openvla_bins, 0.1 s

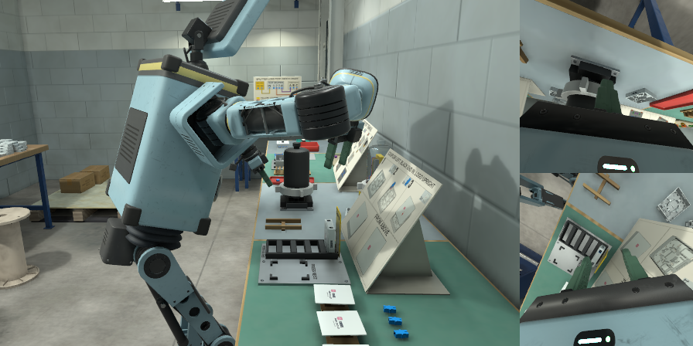R 213 -31 1142, -17 90 41, 73 -17 66, 56. L 36 39 1574, 53 81 24, -7 -24 97, 0. Base. Camera 506, -1 -97 -24

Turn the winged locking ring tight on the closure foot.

128 128 128 128 128 128 130 131 132 111 127 102 121 1 128 128 128
